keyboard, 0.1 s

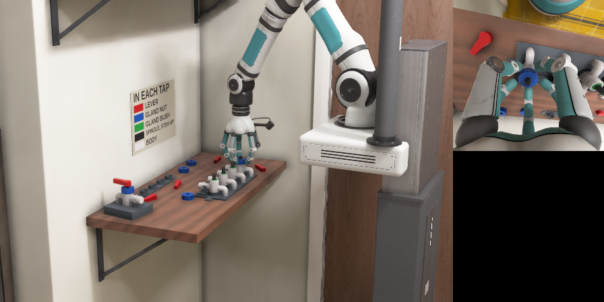R 47 601 2208, 0 100 0, -92 0 -40, 46, tips 0 -31 147, 30 -10 147, 19 25 146, -18 25 146, -30 -10 146. Base. Camera 666, 0 25 97, 100 0 0

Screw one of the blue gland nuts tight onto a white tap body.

> q12
